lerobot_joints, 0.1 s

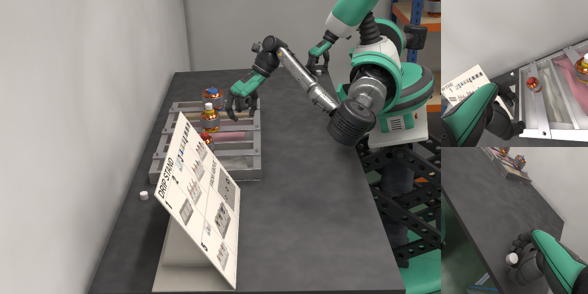R joints 121 126 -102 112 111 -72 -55, 329 -499 15, 1 0 -100, 78 62 1, 32, tips 15 24 124, 23 70 125, 6 71 125, -10 40 66, -21 39 60. L joints 128 89 -83 130 73 -103 71, 436 372 189, 1 0 -100, -79 -61 0, 39, tips 15 -20 124, 24 -74 126, 6 -74 125, -10 -40 66, -21 -39 59. Torso joints 148. Base. Camera 20 1769 845, 30 -84 -46, -95 -30 -7
{"right_j1.pos": 121.4, "right_j2.pos": 125.8, "right_j3.pos": -102.3, "right_j4.pos": 112.3, "right_j5.pos": 111.3, "right_j6.pos": -71.8, "right_j7.pos": -54.9, "right_grip.pos": 33, "right_thumb_x.pos": 15.5, "right_thumb_y.pos": 24.1, "right_thumb_z.pos": 123.7, "right_index_x.pos": 23.4, "right_index_y.pos": 70.1, "right_index_z.pos": 125.1, "right_middle_x.pos": 6.2, "right_middle_y.pos": 71.1, "right_middle_z.pos": 124.7, "right_ring_x.pos": -10.2, "right_ring_y.pos": 40.2, "right_ring_z.pos": 65.7, "right_little_x.pos": -21.0, "right_little_y.pos": 39.2, "right_little_z.pos": 59.6, "left_j1.pos": 127.6, "left_j2.pos": 89.4, "left_j3.pos": -83.0, "left_j4.pos": 130.2, "left_j5.pos": 72.7, "left_j6.pos": -102.8, "left_j7.pos": 70.5, "left_grip.pos": 41, "left_thumb_x.pos": 14.9, "left_thumb_y.pos": -19.7, "left_thumb_z.pos": 124.2, "left_index_x.pos": 23.5, "left_index_y.pos": -74.2, "left_index_z.pos": 125.7, "left_middle_x.pos": 6.0, "left_middle_y.pos": -74.0, "left_middle_z.pos": 125.4, "left_ring_x.pos": -10.1, "left_ring_y.pos": -40.3, "left_ring_z.pos": 65.8, "left_little_x.pos": -21.1, "left_little_y.pos": -38.8, "left_little_z.pos": 59.4, "t1.pos": 148.2, "forward.pos": 0.0, "left.pos": 0.0, "turn_left.pos": 0.0}

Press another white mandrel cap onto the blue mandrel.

{"right_j1.pos": 121.4, "right_j2.pos": 125.8, "right_j3.pos": -102.3, "right_j4.pos": 112.3, "right_j5.pos": 111.3, "right_j6.pos": -71.8, "right_j7.pos": -54.9, "right_grip.pos": 25, "right_thumb_x.pos": 15.4, "right_thumb_y.pos": 25.1, "right_thumb_z.pos": 123.7, "right_index_x.pos": 23.4, "right_index_y.pos": 69.1, "right_index_z.pos": 125.1, "right_middle_x.pos": 6.2, "right_middle_y.pos": 70.1, "right_middle_z.pos": 124.7, "right_ring_x.pos": -9.2, "right_ring_y.pos": 40.2, "right_ring_z.pos": 65.7, "right_little_x.pos": -21.0, "right_little_y.pos": 39.2, "right_little_z.pos": 58.6, "left_j1.pos": 127.6, "left_j2.pos": 89.4, "left_j3.pos": -83.0, "left_j4.pos": 130.2, "left_j5.pos": 72.7, "left_j6.pos": -102.8, "left_j7.pos": 70.5, "left_grip.pos": 41, "left_thumb_x.pos": 15.1, "left_thumb_y.pos": -20.1, "left_thumb_z.pos": 124.2, "left_index_x.pos": 23.5, "left_index_y.pos": -73.3, "left_index_z.pos": 125.7, "left_middle_x.pos": 5.9, "left_middle_y.pos": -74.1, "left_middle_z.pos": 125.4, "left_ring_x.pos": -10.2, "left_ring_y.pos": -40.3, "left_ring_z.pos": 65.9, "left_little_x.pos": -21.6, "left_little_y.pos": -38.6, "left_little_z.pos": 59.6, "t1.pos": 148.2, "forward.pos": -0.1, "left.pos": -0.1, "turn_left.pos": 0.0}
